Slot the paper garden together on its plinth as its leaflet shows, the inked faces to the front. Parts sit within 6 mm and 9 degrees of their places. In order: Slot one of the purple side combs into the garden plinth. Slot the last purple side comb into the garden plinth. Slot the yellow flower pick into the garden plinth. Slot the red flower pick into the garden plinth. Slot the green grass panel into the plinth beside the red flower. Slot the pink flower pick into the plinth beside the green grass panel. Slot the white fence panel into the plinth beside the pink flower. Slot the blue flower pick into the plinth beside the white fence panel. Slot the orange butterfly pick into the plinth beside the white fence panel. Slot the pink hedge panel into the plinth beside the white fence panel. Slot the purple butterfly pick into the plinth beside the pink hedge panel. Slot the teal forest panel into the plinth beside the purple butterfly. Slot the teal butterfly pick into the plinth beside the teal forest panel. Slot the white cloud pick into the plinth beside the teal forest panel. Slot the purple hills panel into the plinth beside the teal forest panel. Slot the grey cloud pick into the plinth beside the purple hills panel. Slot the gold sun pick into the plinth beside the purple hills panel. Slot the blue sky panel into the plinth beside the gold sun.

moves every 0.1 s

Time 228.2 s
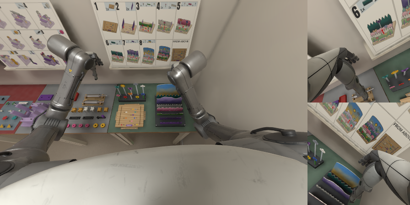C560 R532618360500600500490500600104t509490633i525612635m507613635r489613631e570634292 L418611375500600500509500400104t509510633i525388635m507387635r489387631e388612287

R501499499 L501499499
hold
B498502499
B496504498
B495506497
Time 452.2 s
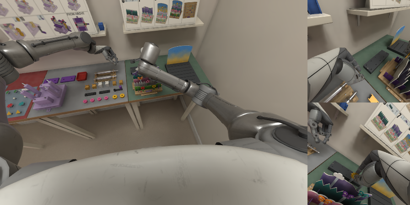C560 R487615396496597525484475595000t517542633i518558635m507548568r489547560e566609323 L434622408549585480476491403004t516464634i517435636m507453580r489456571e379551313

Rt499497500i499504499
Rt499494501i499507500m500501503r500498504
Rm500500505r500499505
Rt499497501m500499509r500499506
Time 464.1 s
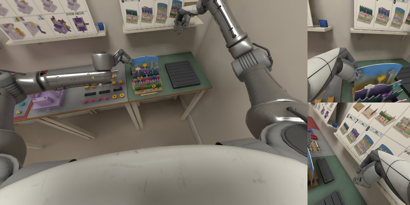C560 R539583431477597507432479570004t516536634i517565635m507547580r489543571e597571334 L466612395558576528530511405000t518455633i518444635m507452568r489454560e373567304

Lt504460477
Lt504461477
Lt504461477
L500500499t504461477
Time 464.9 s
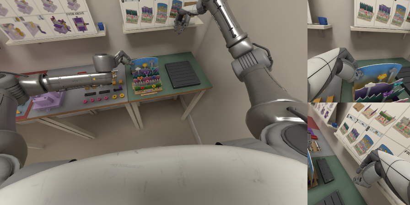C560 R539583431477597507432479570004t516536634i517565635m507547580r489543571e598571334 L466615395558576528530511405000t518455633i518444635m507452568r489454560e373569304

Lt504461477
L500500499t504461477
Lt504461477
Lt504461477
Lt502475488i505528485
Lt500495498i501505498
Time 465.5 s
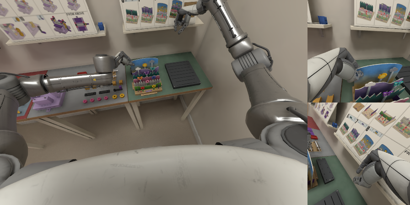C560 R539583431477597507432479570004t516536634i517565635m507547580r489543571e598571334 L466616395558576528530511405000t518455634i518444635m507452568r489454560e374570304

Lt500501500i500499500
hold
Li500500499
Lt500500499i500500499
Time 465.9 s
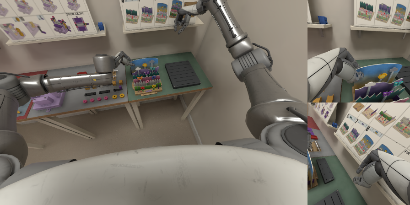C560 R539583431477597507432479570004t516536634i517565635m507547580r489543571e597571334 L466616395558576528530511405000t517457634i518441636m507452568r489454560e374570304

Lt499503500i499497500
Lt499507500i499494500m500499503r500502504
Li499494500m500500505r500503507
Li499496500m500503506r500503507
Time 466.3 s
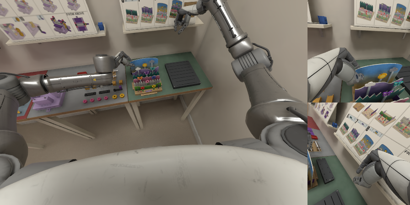C560 R539583431477597507432479570004t516536634i517565635m507547580r489543571e597571334 L466616395558576528530511405003t516463634i517436635m507451571r489456564e374570304

L498496498m500502507r500501506
L494490497m500499504r500500504
L489483495m500499504
L483479490t500500501
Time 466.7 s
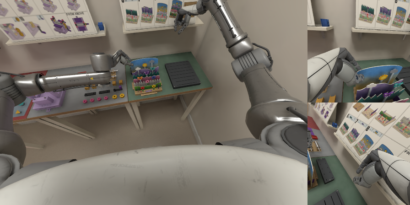C560 R539583431477597507432479570004t516536634i517565635m507547580r489543571e597571334 L464612394558576528530511405004t516464634i517435635m507452578r489457570e371567302

L477476483e481477484
L471474476m500500501r500500501e476474476
L468474473e475474471
L469476473e477473470
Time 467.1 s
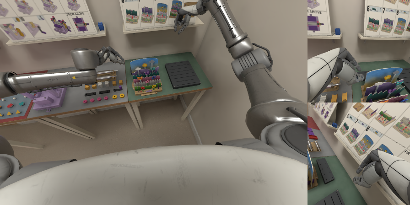C560 R539583431477597507432479570004t516536634i517565635m507547580r489543571e598571334 L452602386558576528530512405004t516464635i517435635m507453580r489457571e361557292

L474479476
L481484482
L488490489
L495495495
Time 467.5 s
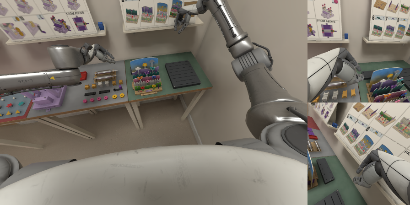C560 R539582431477597507432479570004t516536634i517565635m507547580r489543571e598571335 L443595378558576528530512405004t516464635i517435635m507453580r489457572e354549282

hold
hold
hold
hold
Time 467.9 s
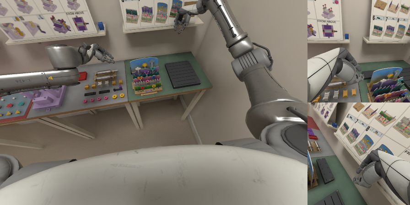C560 R539582431477597507432479570004t516536634i517565635m507547580r489543571e597571335 L443594378558576528530511405004t516464635i517435635m507453580r489457572e354548282

hold
hold
hold
hold
